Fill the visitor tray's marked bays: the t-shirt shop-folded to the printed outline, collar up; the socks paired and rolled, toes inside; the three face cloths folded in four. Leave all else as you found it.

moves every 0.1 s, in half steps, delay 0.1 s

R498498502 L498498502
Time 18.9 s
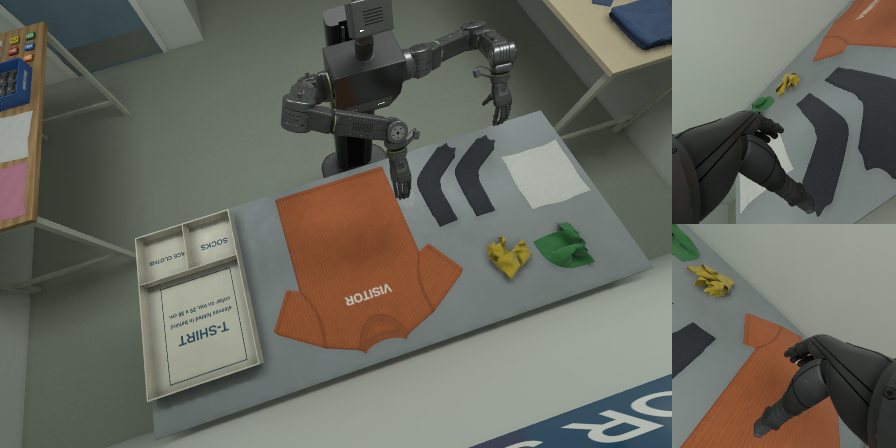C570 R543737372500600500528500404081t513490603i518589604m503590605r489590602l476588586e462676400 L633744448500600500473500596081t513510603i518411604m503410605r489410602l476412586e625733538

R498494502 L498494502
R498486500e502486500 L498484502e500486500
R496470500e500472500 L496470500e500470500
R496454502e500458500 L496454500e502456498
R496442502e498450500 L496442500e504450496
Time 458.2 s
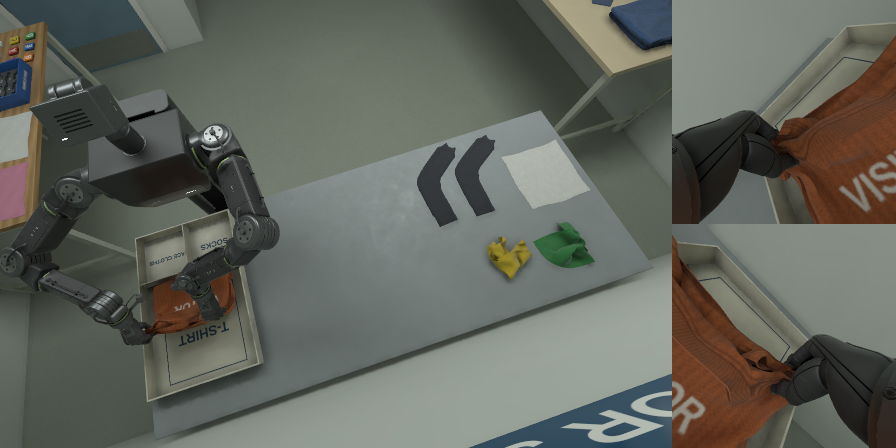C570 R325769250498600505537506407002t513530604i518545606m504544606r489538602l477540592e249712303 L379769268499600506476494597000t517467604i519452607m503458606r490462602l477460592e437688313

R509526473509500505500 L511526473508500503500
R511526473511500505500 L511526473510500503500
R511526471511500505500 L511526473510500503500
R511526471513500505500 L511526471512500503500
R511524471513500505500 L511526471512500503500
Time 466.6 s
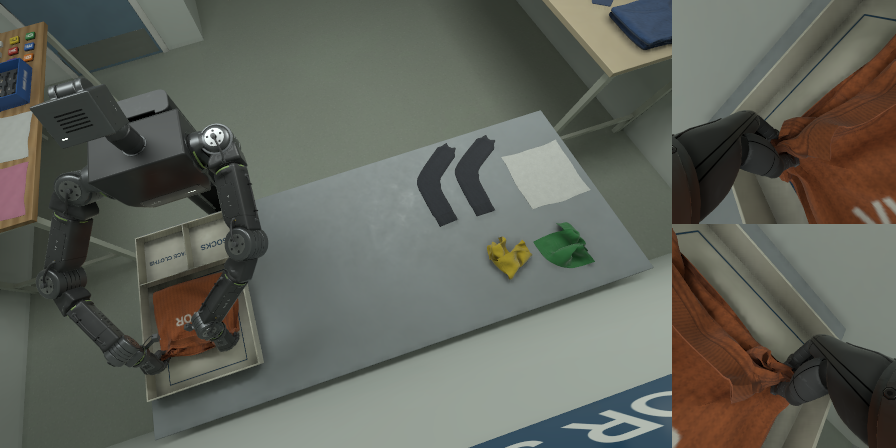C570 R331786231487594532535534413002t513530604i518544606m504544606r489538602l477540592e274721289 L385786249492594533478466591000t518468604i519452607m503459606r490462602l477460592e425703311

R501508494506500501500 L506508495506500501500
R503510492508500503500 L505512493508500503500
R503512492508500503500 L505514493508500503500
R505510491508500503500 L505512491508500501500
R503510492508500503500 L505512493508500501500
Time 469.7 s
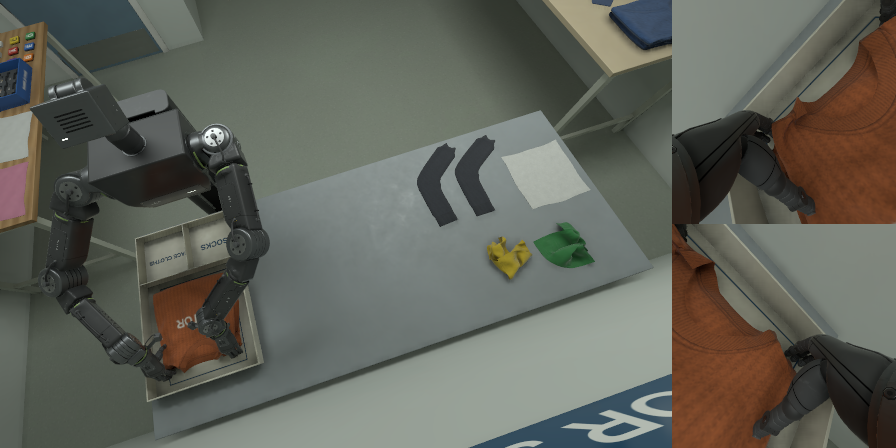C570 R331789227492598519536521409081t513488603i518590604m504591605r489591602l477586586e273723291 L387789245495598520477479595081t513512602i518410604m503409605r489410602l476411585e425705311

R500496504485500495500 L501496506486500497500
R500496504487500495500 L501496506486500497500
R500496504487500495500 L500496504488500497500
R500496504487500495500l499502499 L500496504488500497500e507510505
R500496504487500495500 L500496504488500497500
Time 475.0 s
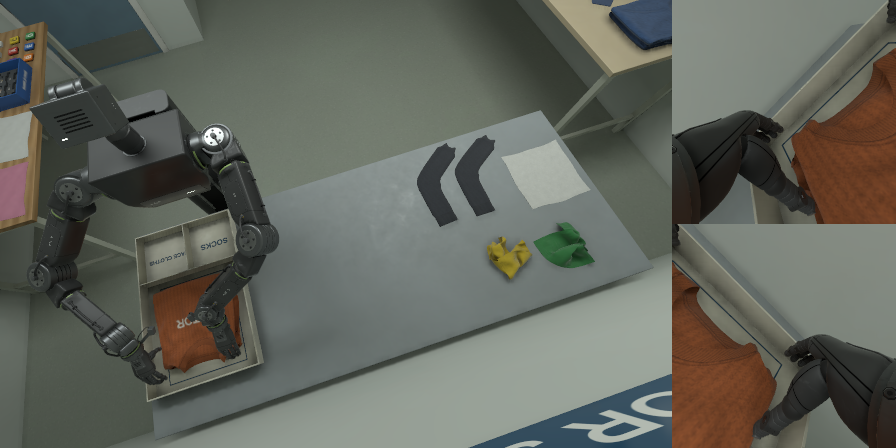C570 R330779225501600498537498407081t513488603i518590604m504591605r489591602l476589585e264721295 L389780244500600498476502597081t513512602i518410604m503409605r489410602l476411585e433701313

R495434515494500499500 L500434518494500499500
R494438521494500499500 L496438522494500499500e518462502
R492440525494500499500 L495440527e516462502
R489442533496500498500 L491442533496500498500e514462503
R490444537496500496500 L492444537494500499500
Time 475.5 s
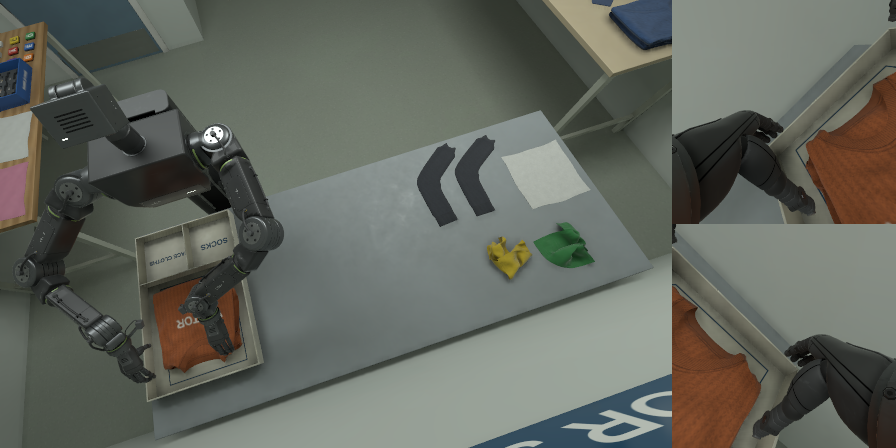C570 R329766228502600494537494407081t513488603i518590604m504591605r489591602l476589585e258716296 L388766248501600494476506597081t513512602i518410604m503409605r489410602l476411585e439693314

R488446543496500496500 L488448545494500499500
R487448550496500498500e464466520 L487448550494500499500
R485450556494500499500 L485450556
R484454560 L484454560496500498500e504460504
R484458562496498498500 L482458560496500498500e498448500
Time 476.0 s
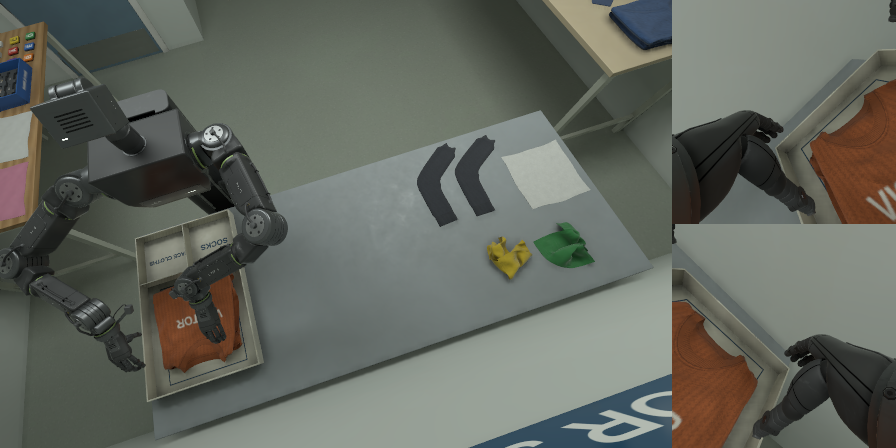C570 R325754238504599490537489408081t513488603i518590604m504591605r489591602l476589585e250709301 L385754258502599490476511597081t513512602i518410604m503409605r489410602l476411585e443686316

R484464558496498498500 L482464558496500498500e488440497
R487472552 L485472550496500500500e486446497
R490480541498500498500 L488480541e484452498
R495486527 L494488525e484464498
Le492482499
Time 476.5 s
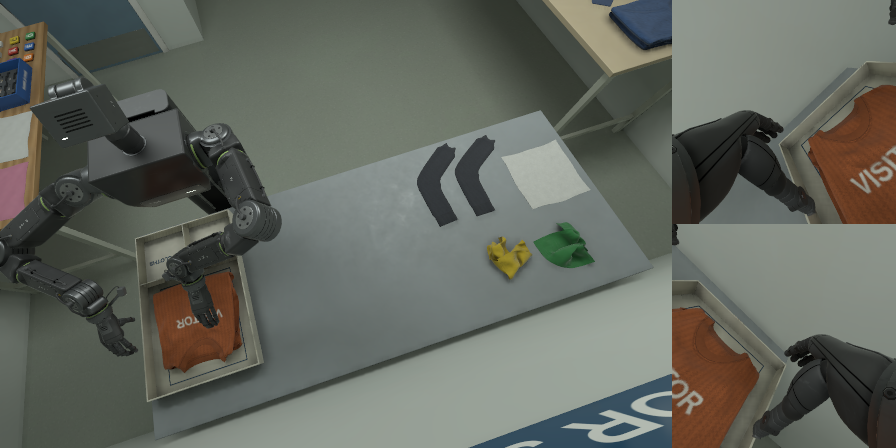C570 R322748248505599487537486408081t513488603i518590604m504591605r489591602l476589585e242702307 L382748268503599486477514596081t513512602i518410604m503409605r489410602l476411585e441675316

L501498506
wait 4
R502498504
hold
R502498504 L502500502
hold
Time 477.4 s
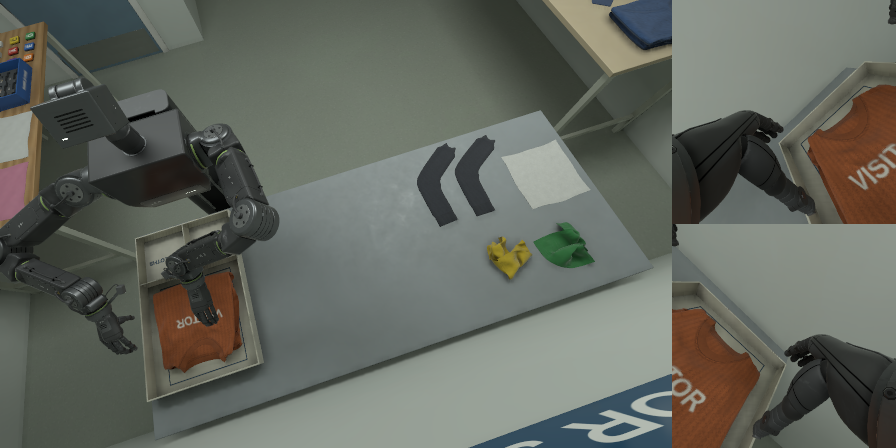C570 R322747250505599487537486408081t513488603i518590604m504591605r489591602l476589585e242702308 L381747269503599487477514596081t513512602i518410604m503409605r489410602l476411585e440672316

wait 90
R504506500 L500506496
R505516493500498502500 L499516490500502500500
R511528487502496502500 L498528482502502500500
R512536481 L500536476502504500500
R516544478502496502500 L497544470504506500500
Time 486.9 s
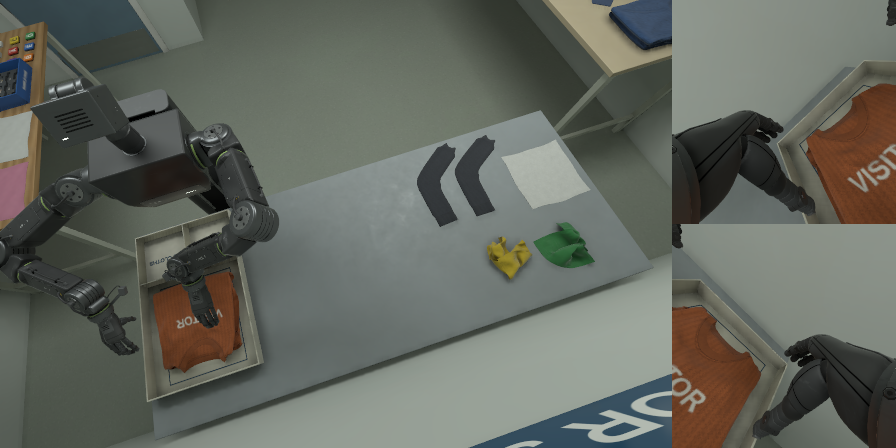C570 R323750249505599488538487408081t513488603i518590604m504591605r489591602l476589585e243703307 L381750267503599487477513596081t513512602i518410604m503409605r489410602l476411585e440674315

R516548478502494502500 L497548468
R516550478504494502500 L497552470502506502500
R516552480504494502500 L497552472502506502500e495556494
R516554482504494502500 L497554472502506502500e500568500
R515556485502494502500 L499554474504506502500e500572502
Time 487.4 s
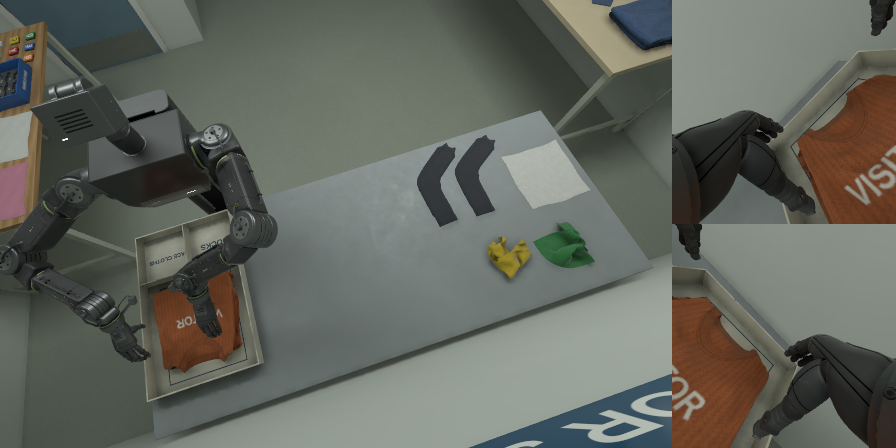C570 R326761243504600491542490410081t513488603i518590604m504591605r489591602l476589585e247710304 L380761260502599490481510598081t513512602i518410604m503409605r489410602l476411585e437683313

R515556485502494502500 L500556476504506502500
R513558487502494502500 L498558480504506502500
R513556487502496502500 L496556480e486552501
R513556489504496502500 L498556480502504500500e484560504
R515558490504498502500 L498558484504502502500
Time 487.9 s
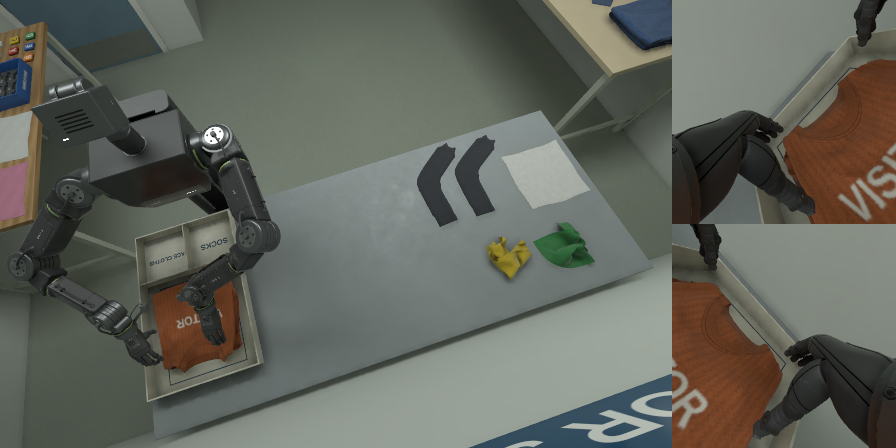C570 R329773239503600494546493411081t513488603i518590604m504591605r489591602l476589585e253716301 L380773255501600493485507599081t513512602i518410604m503409605r489410602l476411585e435696313

R513558493504500502500 L499560488504502502500
R508556495502500502500 L499556492504500502500
R504550500502500502500 L500552498
R502542502 L500542502
R502532504 L500532502
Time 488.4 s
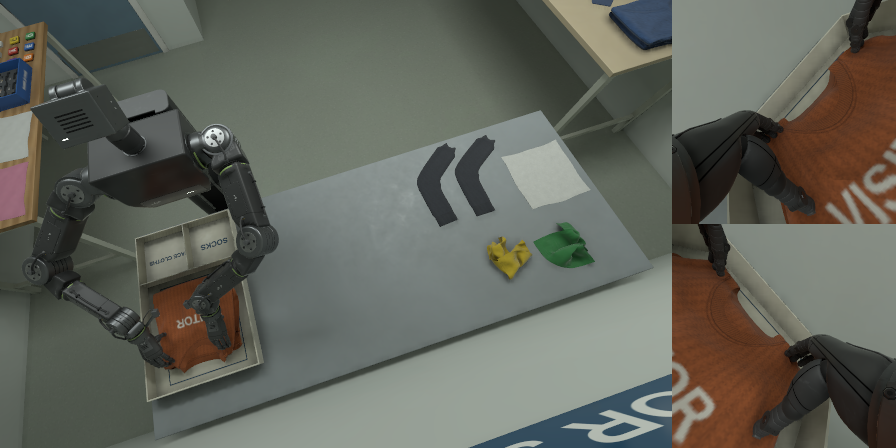C570 R331786238502600497547497412081t513488603i518590604m504591605r489591602l476589585e258722300 L379786251500600497486503599081t513512602i518410604m503409605r489410602l476411585e431707314

R502518504e508504497 L500520502
hold
R500500502 L500502504
hold
Lt500499500
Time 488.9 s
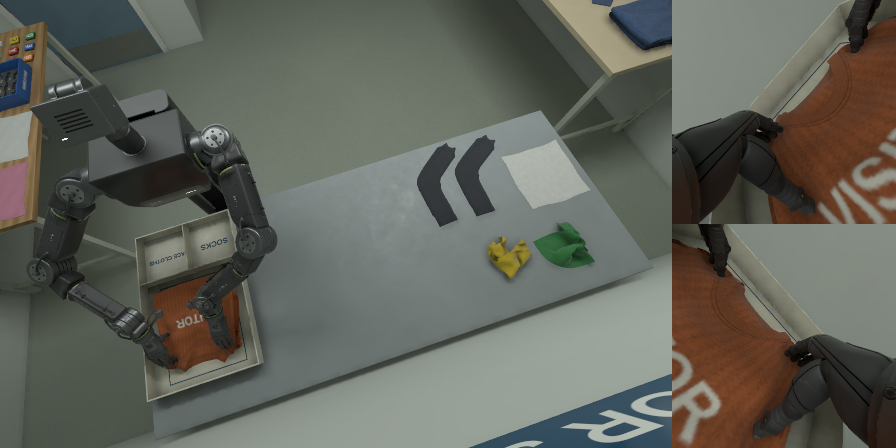C570 R331791238502600497547497412081t513488602i518590604m504591605r489591602l476589585e260724300 L379791252500600497486503599081t513512602i518410604m503409605r489409602l476411585e430710315

hold
Rm500499500
hold
Lt500499501
R500500502m499500500 L500500502
R500504502t499501500 L500504502
R500506502 L500506502
hold
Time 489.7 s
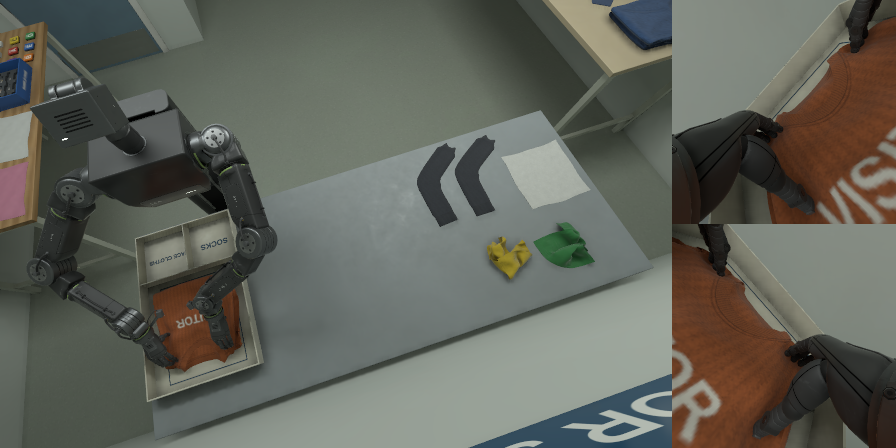C570 R331791238502600497547497412081t513488603i518590604m503591605r489591602l476589585e260724300 L379791252500600497486503599081t512511603i518410604m503409605r489409602l476411585e430710315

Rr500499500l500499501
Rt500505502i500497501m500499501r500495500l500497502 Lm500501500
Rt500510503i500495502m500497501 Lt501500500
Rt500513503i500493502m500496501 Li500501500
Rr500498500l500498501
Rt501509502i500493502m500493500r500494500l500495502 Lt501500500
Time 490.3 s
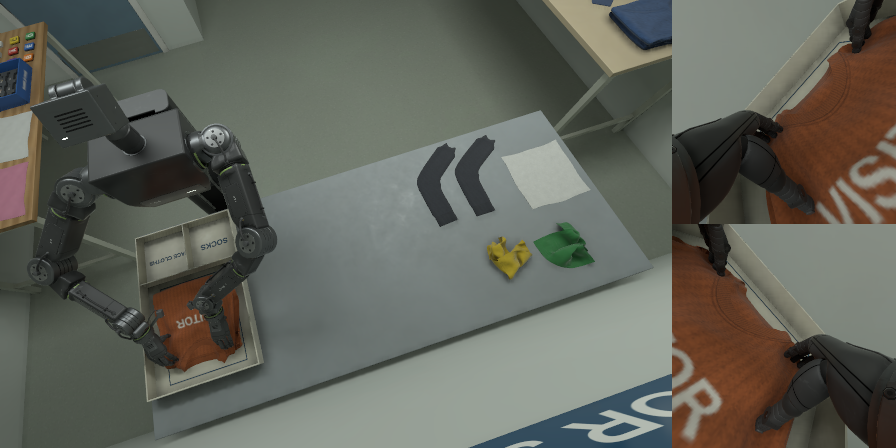C570 R331791238502600497547497412081t512493604i518588604m503590605r490586602l476586587e260724300 L379791252500600497486503599081t512511603i518409604m503409605r489409602l476411585e430710315

Rt501504501i500496501r500493500l500495503
Rt501502501r500495500 L502500502t501504498i501497498m501497498r500496498l500497498
R502502500t501496499i500503498m500502499r500504499l500503499 L504502500t501510494i501490494m501490494r500492495l500493495
R502502496t500487495i500512494m500511496r500515496l501509495 L506502497t499514491i501487492m501487492l500493494
R503502494t500480492i500517492m500516494r500519494l500516489 L508502497t497513490i500488492m500491494r500492495l500494495
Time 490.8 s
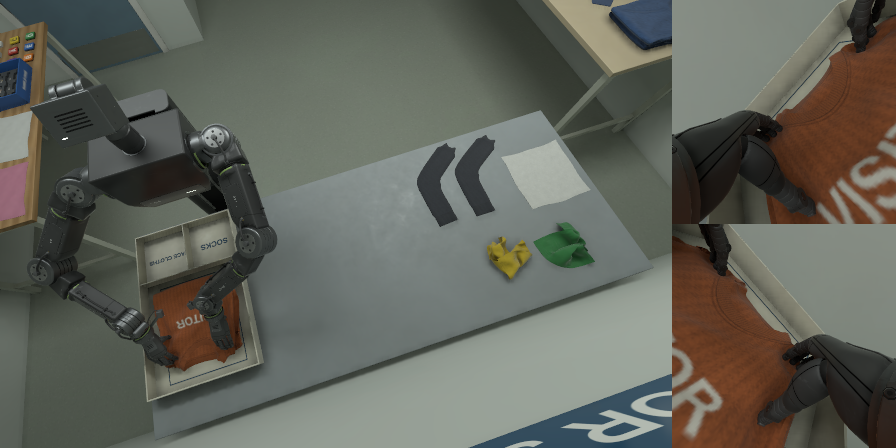C570 R331791238502600497547497412073t512498606i518583606m503585605r490581602l476581589e260724300 L379792251500600497486503599081t513515601i518407602m504406603r489406600l476408583e430710315

R503502494t500481491i500516492m500516494r500516495 L508500497t498509492i500496497m499497498l500496496
R504500496t499485491i500511494m500512494r500510496 L508500497t500503496i499501500r500498499l500498498
R504500496t498491493i500504498m500504498 L508498497t502491506i499507504m500503502r500504502l500502501
R504498496t500498498l499505496 L508498497t502477512i499513506m500507502
R503498494t501501501i500499501r500499501l499503498 L508500497t502463513i499519507m500511503
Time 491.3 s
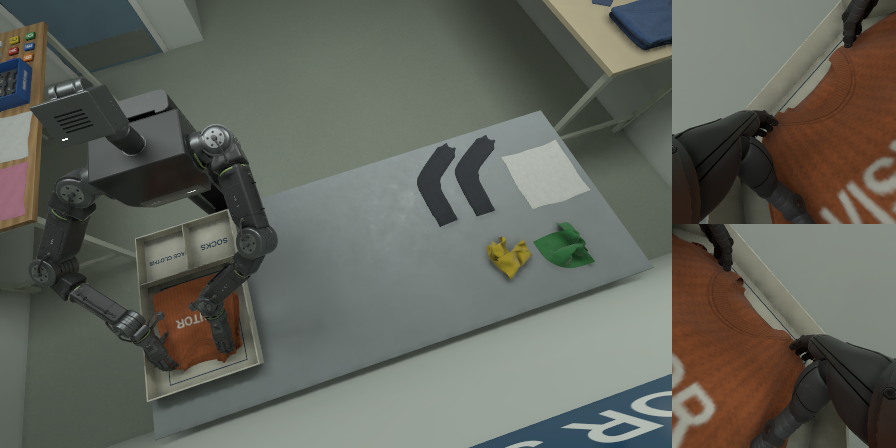C570 R331792236502600497547497412081t511475594i518602596m503604597r490602595l477595581e261724299 L380792250500600497486503599081t512526593i518399596m503398598r489400596l477405581e430711315

R501498494t502510506i500494503m500496501r500495503l500499501 L508500495t502465508i500517505
R501500494t502518508i499490504m500494502 L508502495t501479504i500509503m500505502r500502502l499499499
Rt501519507i499489504m500493502r500495503l500496503 L508502497t500492501i500506503m500506504r500505503l499502502e496496496
Rt501511504i500494502m500496502r500496502l500497502 Lt499498500i500501502m500504504r500510504l499506504
Rt500501501i500500501m500499501r500497502 Lt499502500i500499502r500509503
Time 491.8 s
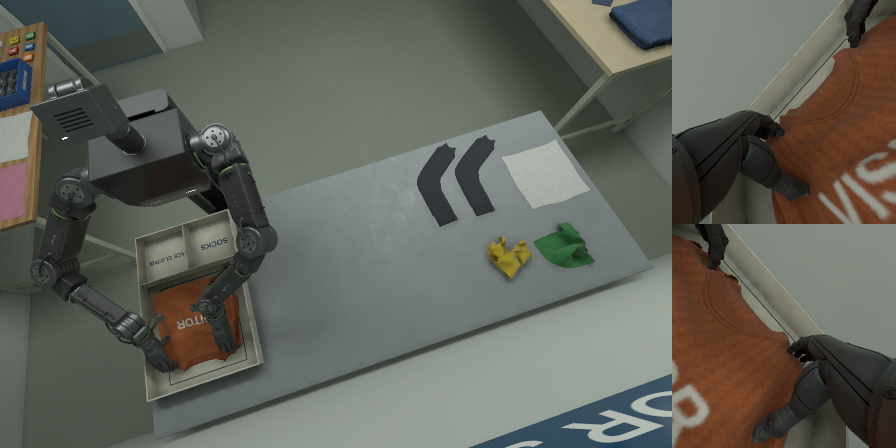C570 R331792235502600497547497412081t513485600i517595600m503599599r490598598l477595581e262724299 L381792250500600497486503599072t514498605i517417603m503409601r489404599l477409583e430710315

Rt500495499i500503500l500499501 Lt498500501i500500502m500504502r500510501l500506504
Rt500495498r500498501l500498502 Lt498502501i500500501m500503501l500505503
Rm500499501r500497502l500497503 Lt498503500i501500500m500501501
Rt500497499i500499501m500498502r500496502l500496503 Lt498504499i500498499
Lt498502500i500501500m500502500r500504500l500503501
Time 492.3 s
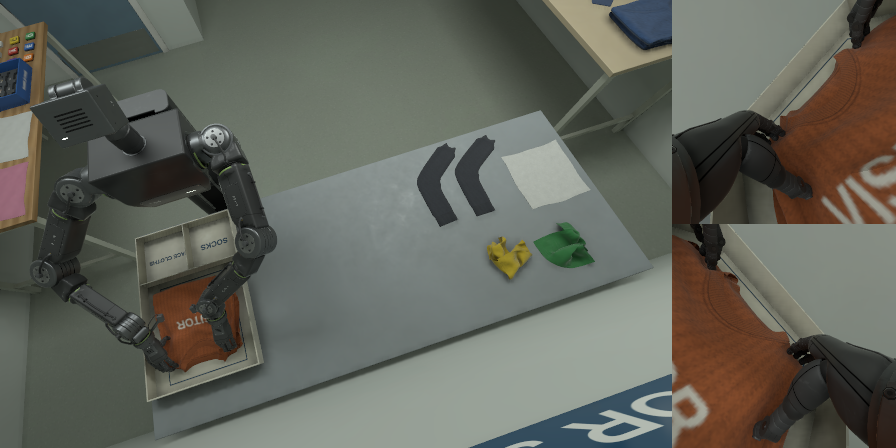C570 R331792234502600497547497412081t513487601i517594601m503596600r490594600l476591584e262724299 L382792249500600497486503599072t515501606i517417606m503415605r489418602l476418589e430709314

Rt500498500r500497501l500498501 Lt498503500i500501500
Rm500499501
Rr500498500l500499501 Lt498504499
hold
Ri501499501m500499501
Rr500499500
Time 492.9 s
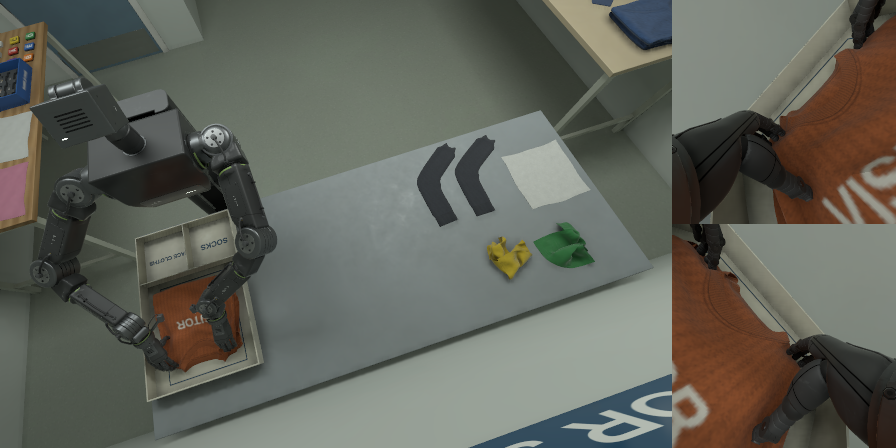C570 R331792234502600497547497412081t513485600i517593602m503594603r490589602l476587586e262724299 L382792249500600497486503599073t515502606i518417606m503416605r489421602l476421590e430709314

hold
Ri500499500m500499500r500499500l500499501
Ri500499500
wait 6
R502498502 L502504504
R502498500 L502502504
R502498498 L502500504
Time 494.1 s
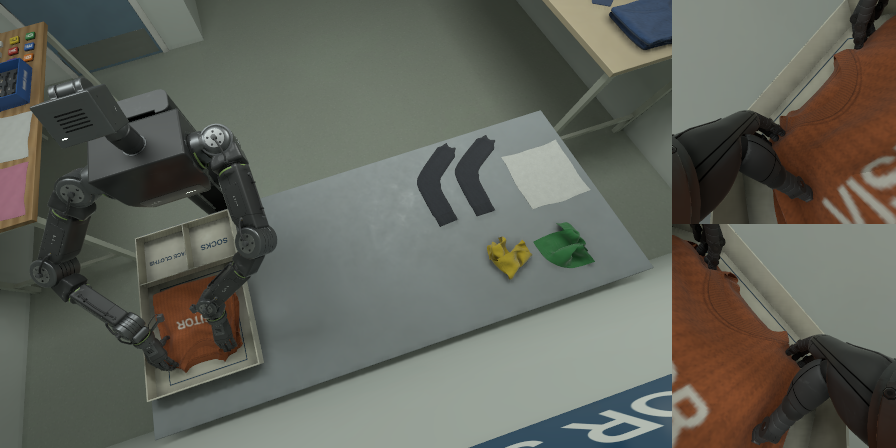C570 R331792234502600497547497412081t513485600i518592602m503593603r490588602l477585587e262724299 L382792249500600497486503599073t515503606i518417606m503416605r489421602l476421590e430709314

R502498498t500501500
R502496498 L500498504
hold
R502496500
R502498502
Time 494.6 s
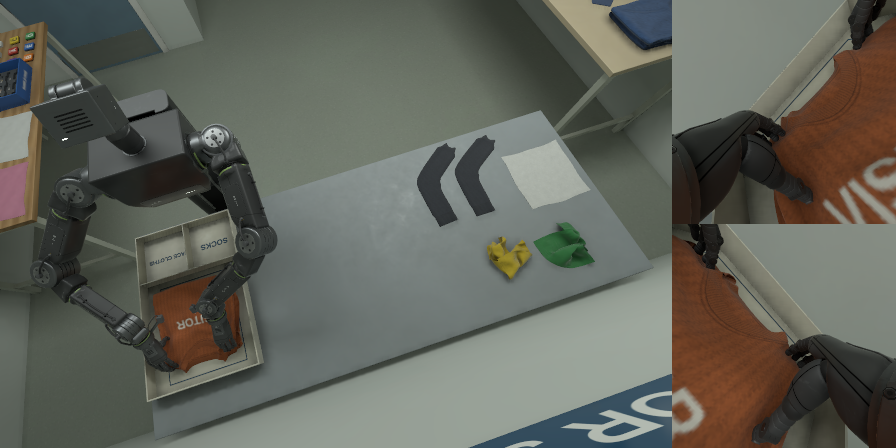C570 R332792233502600497547497412081t513485600i518592603m503593603r490588602l477585587e263724298 L382791249500600497486503599075t514504605i518417606m503416605r489421602l476421590e430709314

hold
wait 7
R502486502 L502488502
R502472500 L504476502
R500456500 L504460502
R498444502498502500500 L504448504
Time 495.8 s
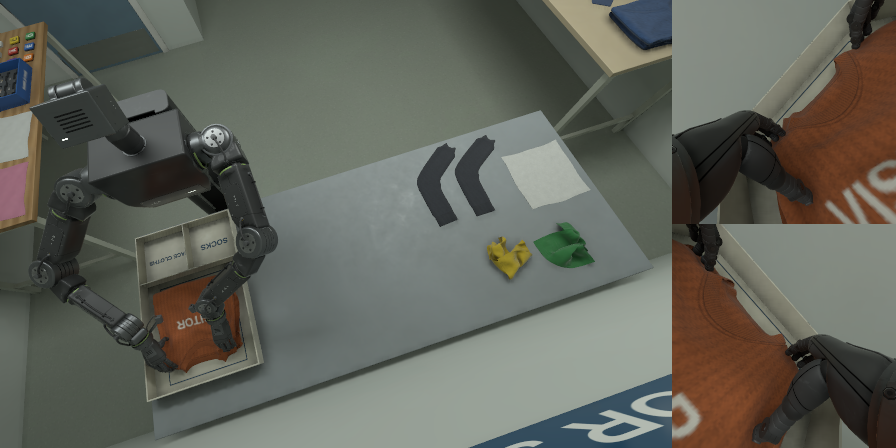C570 R332789233502600497547497412081t512485600i518592603m503593603r490588602l477585587e262724298 L382789249500600497486503599075t513505605i518417606m503416605r489421602l476421590e431708314

R497432506t500497499i500505497m500504498r500510496l500507495 L503434508498498500500t499503499i500496499m500497500r500493500l500495498
R495424511498504500500t502492496i500509494m500509495r500511495l500512491 L503426514498496500500t499508497i500491497m500491499r500486499l500489494e524454498
R493422515498504498500m500508495r500511495l500511492 L504424522498494498500t500513494i500486494m500486495r500482496l500485491e524450500
R494424519498506498500t500495497r500507496 L503424526498494498500t501515492i500485492m500485493r500486495l500485489e524450502
R492428523498506498500 L501426530498494498500t500511494r500490495e522456504
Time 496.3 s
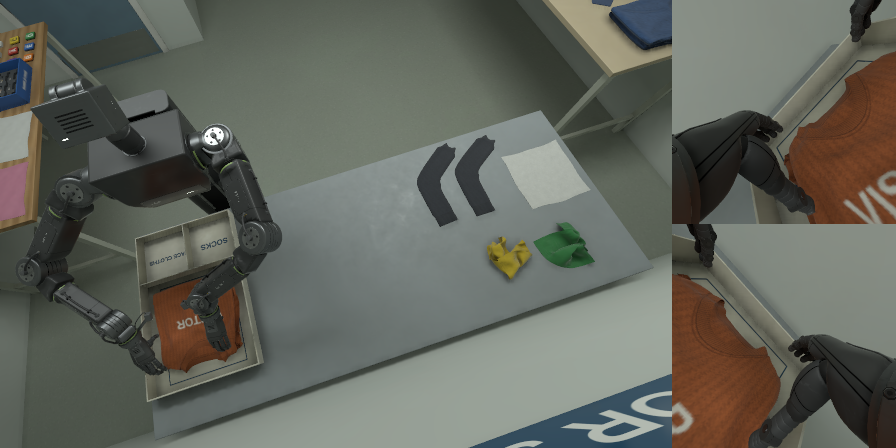C570 R331774234502600496545495411081t514478597i518600597m503601599r490599597l477594581e258718298 L383774251501600495484505599081t513514601i518407602m503406603r489406600l476408583e436700314

R489432529498506498500l499504497 L499430534496496500500t499506496r500494496e523462506
R485432534496504498500 L500432538496496500500e521460506
R484434538496504498500 L498436544496494500500
R480436544498504500500l500501499 L497436551496494498500e515456505
R477440549498506500500e464460522 L495440555e506442501
